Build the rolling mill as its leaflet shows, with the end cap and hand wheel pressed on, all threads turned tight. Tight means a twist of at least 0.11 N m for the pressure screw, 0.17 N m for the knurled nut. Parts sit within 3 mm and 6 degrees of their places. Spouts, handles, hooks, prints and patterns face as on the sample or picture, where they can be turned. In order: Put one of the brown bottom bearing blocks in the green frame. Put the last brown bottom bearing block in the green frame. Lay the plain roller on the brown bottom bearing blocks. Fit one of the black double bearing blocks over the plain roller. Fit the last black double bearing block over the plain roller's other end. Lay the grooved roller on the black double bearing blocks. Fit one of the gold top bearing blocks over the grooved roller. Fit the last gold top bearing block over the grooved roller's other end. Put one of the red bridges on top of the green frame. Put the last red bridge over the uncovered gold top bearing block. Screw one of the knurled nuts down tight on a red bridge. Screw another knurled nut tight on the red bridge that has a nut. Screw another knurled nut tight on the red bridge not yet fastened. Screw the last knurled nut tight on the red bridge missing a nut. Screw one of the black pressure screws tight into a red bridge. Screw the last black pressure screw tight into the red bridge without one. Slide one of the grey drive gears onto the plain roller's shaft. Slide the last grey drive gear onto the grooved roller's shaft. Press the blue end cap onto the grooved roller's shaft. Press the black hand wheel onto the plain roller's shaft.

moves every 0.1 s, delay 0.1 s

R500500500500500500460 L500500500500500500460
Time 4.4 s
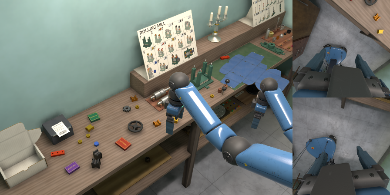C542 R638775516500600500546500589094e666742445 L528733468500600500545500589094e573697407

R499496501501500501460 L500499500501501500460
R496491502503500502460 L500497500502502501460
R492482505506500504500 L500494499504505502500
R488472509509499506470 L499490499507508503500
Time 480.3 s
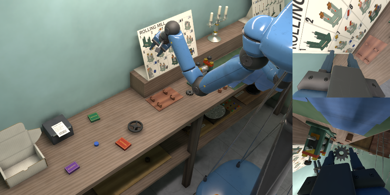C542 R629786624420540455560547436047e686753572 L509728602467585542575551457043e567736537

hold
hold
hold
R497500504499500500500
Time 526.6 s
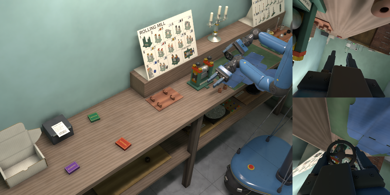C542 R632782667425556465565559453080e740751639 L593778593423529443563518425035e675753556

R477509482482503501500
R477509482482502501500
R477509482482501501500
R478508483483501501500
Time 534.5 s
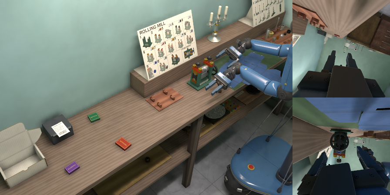C542 R622783655421529445561526425094e732748643 L588778576423529443563518424035e682753547

hold
hold
hold
hold
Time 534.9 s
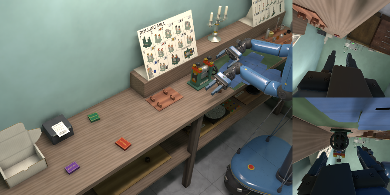C542 R622783655421529445561526425094e733748643 L588778576423529443563518424035e682753547

hold
hold
hold
hold
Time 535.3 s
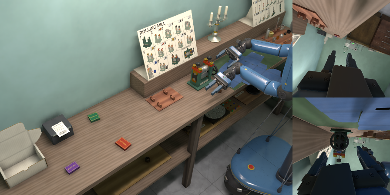C542 R622783655421529445561526425094e733748643 L588778576423529443563518424035e682753547

done
